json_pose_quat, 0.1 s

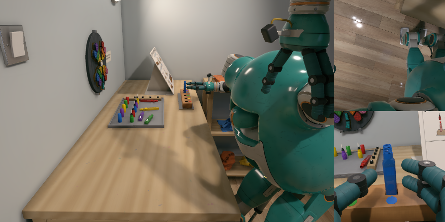R 101 -673 78, 97 -24 2, -24 -97 -3, 29, tips 0 -23 145, 12 22 147, -12 23 147. L 242 285 309, 0 0 -100, 0 -100 0, 126, tips 0 75 145, 12 -74 147, -12 -74 147. Base. Camera 580 645 441, -23 -91 -35, -97 25 0
{"right": {"position": [0.101, -0.673, 0.078], "rotation": [0.075, 0.695, -0.096, 0.709], "gripper": 0.029, "thumb": [0.000, -0.023, 0.145], "index": [0.012, 0.022, 0.147], "middle": [-0.012, 0.023, 0.147]}, "left": {"position": [0.242, 0.285, 0.309], "rotation": [0.000, 1.000, 0.000, 0.000], "gripper": 0.126, "thumb": [0.000, 0.075, 0.145], "index": [0.012, -0.074, 0.147], "middle": [-0.012, -0.074, 0.147]}, "base": [0.000, 0.000, 0.000]}

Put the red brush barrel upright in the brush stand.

{"right": {"position": [0.081, -0.659, 0.103], "rotation": [0.038, 0.700, -0.043, 0.712]}}
